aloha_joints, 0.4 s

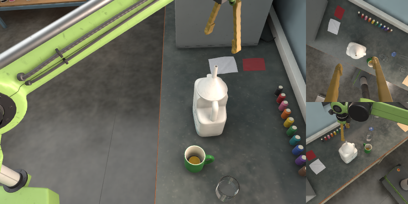R joints -38 39 83 -1 89 0, 735 539 468, 0 0 -100, 61 -79 0, 96. Torso joints 307. Camera 613 -4 921, -12 57 -81, 99 6 -11
[-0.670, 0.672, 1.442, -0.009, 1.559, 0.008, 1.00, 0.307]

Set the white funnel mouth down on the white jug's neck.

done
